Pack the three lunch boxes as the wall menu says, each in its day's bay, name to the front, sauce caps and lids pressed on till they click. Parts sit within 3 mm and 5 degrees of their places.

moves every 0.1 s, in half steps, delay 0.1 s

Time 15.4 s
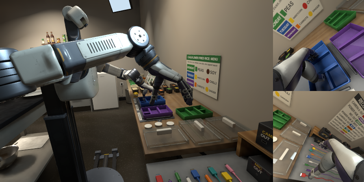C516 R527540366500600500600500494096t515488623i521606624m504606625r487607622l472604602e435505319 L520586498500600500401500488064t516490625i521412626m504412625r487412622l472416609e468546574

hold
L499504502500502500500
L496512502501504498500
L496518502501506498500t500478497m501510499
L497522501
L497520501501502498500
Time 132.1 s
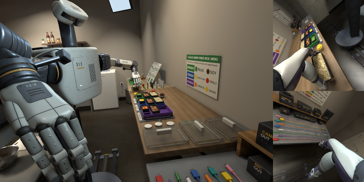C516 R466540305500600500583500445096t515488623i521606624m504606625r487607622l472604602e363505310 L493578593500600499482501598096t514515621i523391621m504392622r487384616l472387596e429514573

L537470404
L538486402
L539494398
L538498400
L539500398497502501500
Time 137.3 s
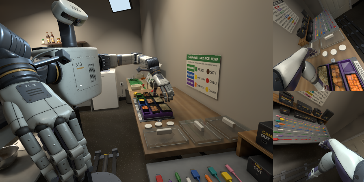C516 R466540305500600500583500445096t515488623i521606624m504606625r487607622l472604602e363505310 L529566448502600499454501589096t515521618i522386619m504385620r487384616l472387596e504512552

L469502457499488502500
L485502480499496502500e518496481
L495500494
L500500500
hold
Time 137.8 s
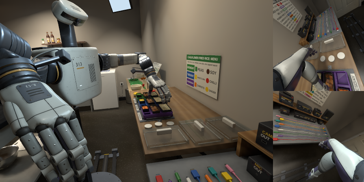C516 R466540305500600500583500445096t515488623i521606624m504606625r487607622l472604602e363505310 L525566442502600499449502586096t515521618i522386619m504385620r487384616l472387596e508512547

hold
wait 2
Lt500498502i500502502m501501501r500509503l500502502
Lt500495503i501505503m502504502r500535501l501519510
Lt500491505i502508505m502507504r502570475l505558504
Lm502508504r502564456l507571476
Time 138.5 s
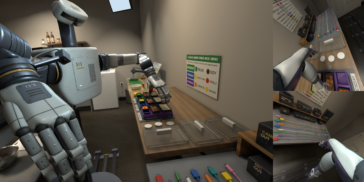C516 R466540305500600500583500445096t515488623i521606624m504606625r487607622l472604602e363505310 L525566442501600499449501586096t515520619i522387621m505386621r487396619l472391599e508512547

Lr503537451l506551454
Lr502509474l503519460
Ll501501484
Lr500500498
L498500496t500489501i500512501m500512500r500500496l500500498
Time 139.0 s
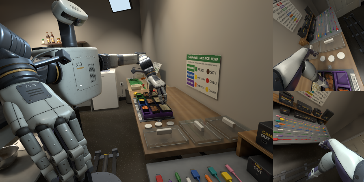C516 R466540305500600500583500445096t515488623i521606624m504606625r487607622l472604602e363505310 L525566442501600499449502586096t515512623i523394624m506394625r490460570l479461562e508512547

L494500491
L487500484500496500500t500487501i500513501m500512500
L481502475500494500500t500488500i500511500m500512500
L475502466500490500500t500488500i500512500m500512500
L471502458502484501500t500489500i500510500m500511500
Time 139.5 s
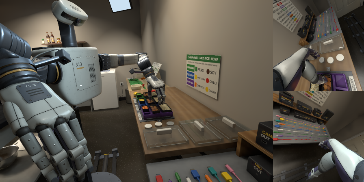C516 R466540305500600500583500445096t515488623i521606624m504606625r487607622l472604602e363505310 L523566439501600499447502585073t515498625i523410626m506409625r490460566l479461560e511512544

L467504453502478501500t500496500i501500500m500502500r500500499l500500499
L465508452500474500500t500497500i500502500m500503500
L466522454500474500500e544516419
L473538462500474500500t501494499i500505499m500505499r500499498l501499498e536524423
L480548472500476500500t500498500i500501500m500501500r500500501l501500500e525532435
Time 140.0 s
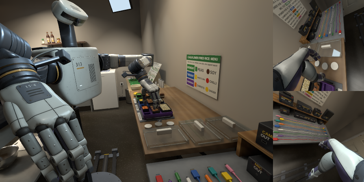C516 R466540305500600500583500445096t515488623i521606624m504606625r487607622l472604602e363505310 L514568428501600500431501573054t515488624i524418626m506419625r490460566l478461559e522516526

L488554482500478500500t500501500r500500501l500500501
L492552490500482500500t500502500i500499500
L496546495499488502500
L498536499
L500526500500498500500
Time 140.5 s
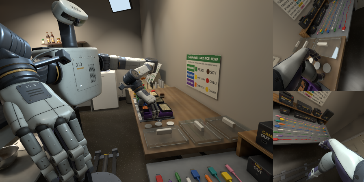C516 R466540305500600500583500445096t515488623i521606624m504606625r487607622l472604602e363505310 L511581423500600500419501559052t515487624i524419625m506420625r490460566l478461560e526525514

L500514500
L500506500
hold
hold
hold
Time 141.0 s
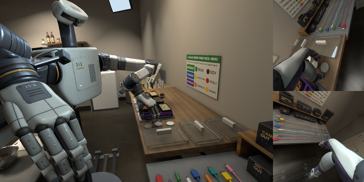C516 R466540305500600500583500445096t515488623i521606624m504606625r487607622l472604602e363505310 L511585423500600500419501558052t515487624i524419625m506420625r490460566l478461560e525527514

L498514499
L499528497502500501500
L499534497e499512494
L500532500
L500524500
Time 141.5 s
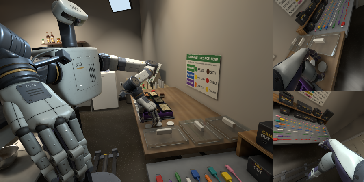C516 R466540305500600500583500445096t515488623i521606624m504606625r487607622l472604602e363505310 L511591423500600500419500558052t515487624i524419625m506420625r490460566l478461560e525530513

L500518500
hold
L500502500
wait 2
Lt500495500i500505500m500505500
hold
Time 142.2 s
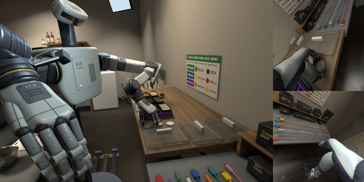C516 R466540305500600500583500445096t515488623i521606624m504606625r487607622l472604602e363504310 L511594423500600500419500558052t515486624i524419625m506420625r490460566l478461560e524532513

Lt500495500m500505500
Lt500496500i500505500m500505500
Lt500497500m500505500
Lt500497500i500504500m500505500
Lt500497500i500504500m500505500
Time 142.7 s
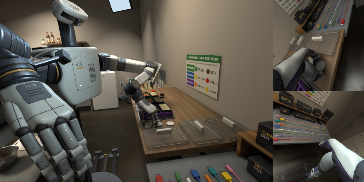C516 R466540305500600500583500445096t515488623i521606624m504606625r487607622l472604602e363504310 L511594423500600500419500558038t515480624i524427625m506428625r490460566l478461560e524532513

Lt500501500i500504500m500501500
Lt500493499m500504499
Lt502475494i499510498m499511496r500500498l501499498
Lt504459485i498517494m499518492r500500497
Lt505457482i497521493m499521491l501500497
L500494500t504457482i497523493m500522491r500500497l501500497
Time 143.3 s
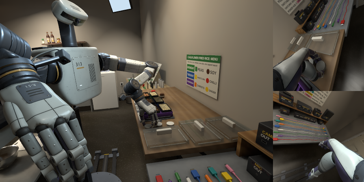C516 R466540305500600500583500445096t515488623i521606624m504606625r487607622l472604602e363504310 L511594423500600500419500558033t515478624i524429625m506431625r490460565l479460558e524531513

L500480500i497523493m500522491r500500497
L502460511500502500500r500500497l500500498
L510442528500506500500r500500497l500500498
L517440556500514500500e478444585
L525450580500524500500r500499497l500499498e452440625
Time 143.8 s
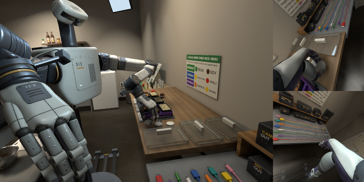C516 R466540305500600500583500445096t515488623i521606624m504606625r487607622l472604602e363504310 L512586425500600500420500560032t515477624i524430625m506431625r491460560l479460555e524527517

L529468598499534502500e419446648
L532480605499542502500
L533488603499544502500t506458481r499499498l500499498
L531494596499544502500
L528498590500542500500
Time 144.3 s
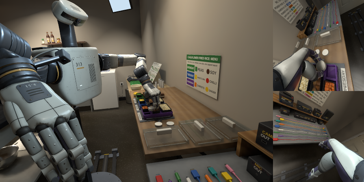C516 R466540305501600500583499445096t515488623i521606624m504606625r487607622l472604602e363505310 L520578453499600500446499584032t515477624i524430625m506431625r490459557l479459552e498513557

L529498588500542500500t505458482r500498499
L529498588500542500500
L531498592500544500500
L531498596499546502500
L532496602499548502500
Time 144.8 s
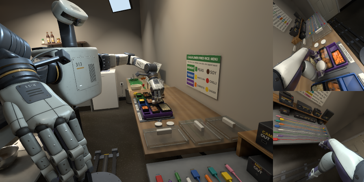C516 R466540305501600500583500445096t515488623i521606624m504606625r487607622l472604602e363505310 L529577477499600500481500598032t516477624i524429625m506431625r490457556l478459551e481512567

L532498605499550502500
L534498606499552502500
L532496605500552500500
L532498605502552501500
L532498605503550502500
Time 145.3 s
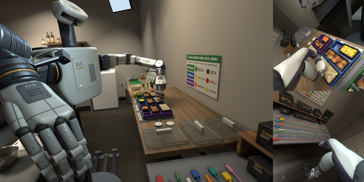C516 R466540305500600500583500445096t515488623i521606624m504606625r487607622l472604602e363505310 L538576504499600499526502597032t516477624i524429625m506431625r490457556l478459551e481512567

L534500606503548502500
L534500606502544501500
L533502603502534501500
L533506600503524502500
Re499500502 L525512583503514502500e532498481
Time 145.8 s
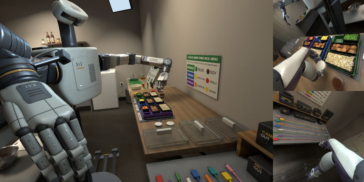C516 R466540305500600500583500445096t515488623i521606624m504606625r487607622l472604602e363505310 L546575530498600499557502582032t516477624i524429625m506431625r490457556l478459551e487512564

L517518556504508501500
L511514530i496524492
L504508512
hold
hold
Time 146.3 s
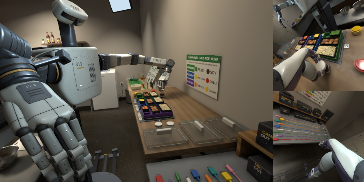C516 R466540305500600500583500445096t515488623i521606624m504606625r487607622l472604602e363505310 L550578543497600500562501578032t516477624i524429625m506431625r490457556l478459551e493512560

L501504498
L499514497
L499526497
L499530497
L501530498
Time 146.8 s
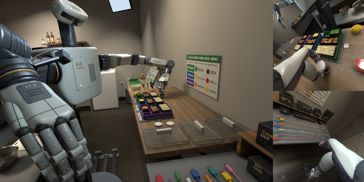C516 R466540305500600500583500445096t515488623i521606624m504606625r487607622l472604602e363505310 L550581543497600501562501578032t516477624i523429625m506431625r490457556l478459551e493513560

L500528500
L500524500
L498524499
L499530502
L499530502t504457481i498522493
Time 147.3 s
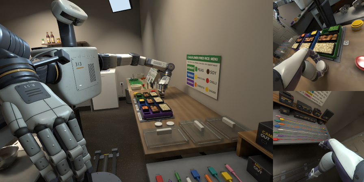C516 R466540305501600500583499445096t515488623i521606624m504606625r487607622l472604602e363504310 L550586542498600501562501578032t516478624i523430625m506432625r490457556l478459551e495514559

L502526501499500502500
L502510501
L501494503
L502482501
L500470500
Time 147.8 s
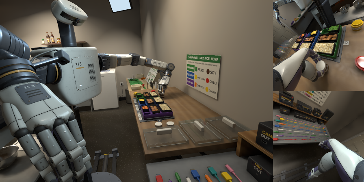C516 R466540305500600500583500445096t515488623i521606624m504606625r487607622l472604602e363505310 L550586542498600501562501578032t516478624i524430625m506432625r490457556l478459551e494514559

L498462499
L497462501
L500476500
hold
hold
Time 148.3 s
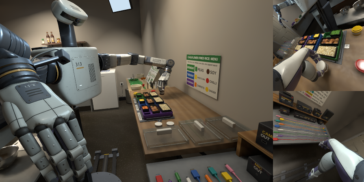C516 R466540305501600500583500445096t515488623i521606624m504606625r487607622l472604602e363505310 L550578542498600500562501578032t515478624i524430625m506431625r490457556l478459551e492513561

hold
hold
L497484498t505460484i497520494m499520492
L491468496t504467488i497517495m500517493
L469454488t503471491i497514496m500515494
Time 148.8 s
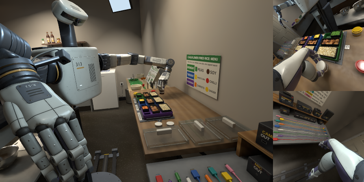C516 R466540305500600500583500445096t515488623i521606624m504606625r487607622l472604602e363505310 L550576542497600500562502578032t515478624i524430625m505432625r490457556l478459551e492513561

L445452477t502474493i498513497m501513496
L424462469t502476494i498512497m500512496
L411476463500500500500t502478494i499511497m500511496e419504536
Re502508497 L405488461500500500500t501479495i498510498e415512531
L406496460t501480495m500510496
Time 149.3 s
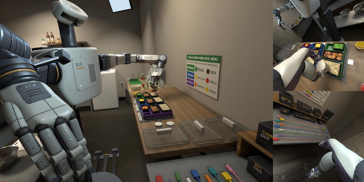C516 R466540305501600500583500445096t515488623i521606624m504606625r487607622l472604602e363505310 L532567535498600501562500578033t516479624i524430625m506431625r490457556l478459551e477512569

L406502460i498509498
L407510462500500500500t501481496i499509498m500509497
L413518464
L423528467e439506507
L449534479e464506502
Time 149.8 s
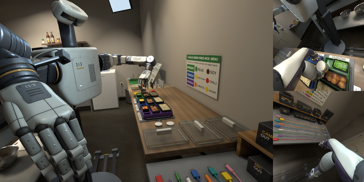C516 R466540305501600500583500445096t515488623i521606624m504606625r487607622l472604602e363506310 L508569526499600502563499578033t516479624i524430625m506431625r490457556l478459551e456513574

L475532490e482500502
L492520497e494498501
L498508499t501482496i499508498e497504501
Le500504500
hold
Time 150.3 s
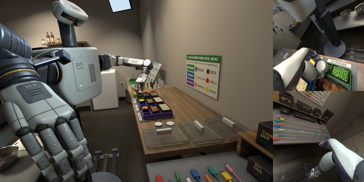C516 R466540305500600500583500445096t515488623i521606624m504606625r487607622l472604602e363505310 L503575523499600501562500578033t516479624i524430625m506431625r490457556l478459551e451514575

L500502500
L500516500501500498500
L498530499504498498500
L498538499504498498500
L498536499
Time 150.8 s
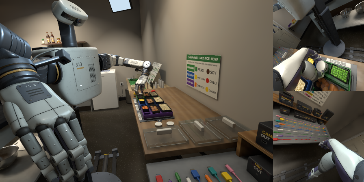C516 R466540305500600500583500445096t515488623i521606624m504606625r487607622l472604602e363505310 L503579523499600503562498579033t516479624i524430625m506431625r490457556l478459551e451514575

L500528500501500498500
L500518500
hold
hold
hold
hold
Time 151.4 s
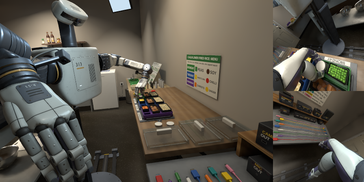C516 R466540305500600500583500445096t515488623i521606624m504606625r487607622l472604602e363505310 L503584523500600504562497579033t516479624i524430625m506432625r490457556l478459551e453513575

Lt500486497i499506499m500507498
L500500500t500495499i500502499m500502499
Lt500501500i500499500m500499500
L500498500t500503500i500497500m500497500
L500486500t500505500i500495500m500495500
L502474497i499494500m500492500r500502504l500500503
L507468476t499502500i499496500m500494500r500501504l500501503
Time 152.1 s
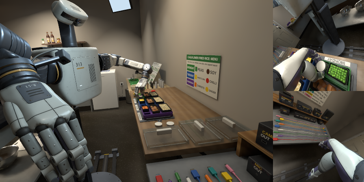C516 R466540305500600500583500445096t515488623i521606624m504606625r487607622l472604602e363505310 L503583523500600504562497579040t516482624i525427625m506428625r490457556l478459551e452513575

L512470450t499499500m500497500r500502507l501502506
L520478422500498500500l500501504
L525488403499494502500r500500504l500500503
L525494393499492502500r500500502l500500502
L526498392497490501500r500500502
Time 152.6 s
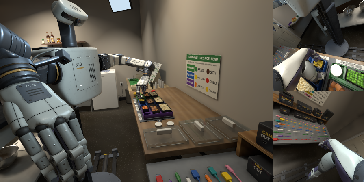C516 R466540305500600500583500445096t515488623i521606624m504606625r487607622l472604602e363505310 L507576505500600504560497580045t515483624i524423625m506423625r490459563l478460557e468513572

L527498394497490501500
L527498394498490499500r500500502l500500501
L528500393497490498500
L526500392496488499500
Re502500501 L528500393497488501500l501501501e587490444
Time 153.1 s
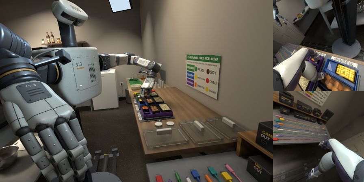C516 R466540305500600500583500445096t515488623i521606624m504606625r487607622l472604602e363505310 L513576480500600503553498585045t515483624i524423625m506423625r490459566l478460559e487512564

L527500394498490499500
L528500393497490498500
L525502393497490498500
L527506394497490498500
L528510396498490499500e565496416
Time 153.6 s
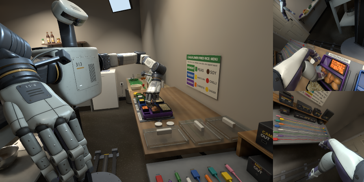C516 R466540305500600500583500445096t515488623i521606624m504606625r487607622l472604602e363505310 L519576451499600501545499589045t515483624i524423625m506423625r490459566l479461560e509510546

L528520400497492501500e559500414
L523530411e549506419
L515538440498498499500
L509536470
L506522492
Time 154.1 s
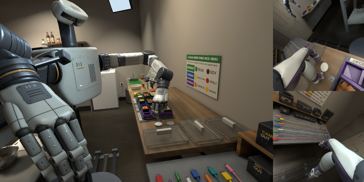C516 R466540305500600500583500445096t515488623i521606624m504606625r487607622l472604602e363506310 L525582427499600500540500591045t515483624i524423625m506423625r490459566l479461560e523512525

hold
hold
hold
L498514499t500503500i500497500m500497500
L497528498500498500500
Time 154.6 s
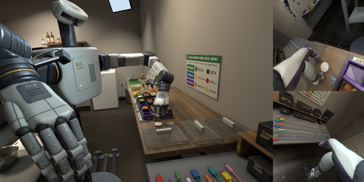C516 R466540305500600500583500445096t515488623i521606624m504606625r487607622l472604602e363506310 L525585426500600500540500592045t515483624i524423625m506423625r490459566l479461560e523513524

L497536498t500503500i500497500
L498534499
L499526502
L500516500
L500508500
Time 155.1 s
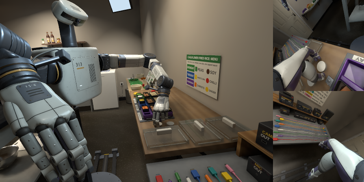C516 R466540305500600500583500445096t515488623i521606624m504606625r487607622l472604602e363506310 L525593426500600500539500592051t515486624i524420625m506420625r490459566l479461560e524517522

L500502500
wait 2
Lt500494500i500505500m500505500
hold
Li500505500m500505500
Lt500496500i500505500m500505500
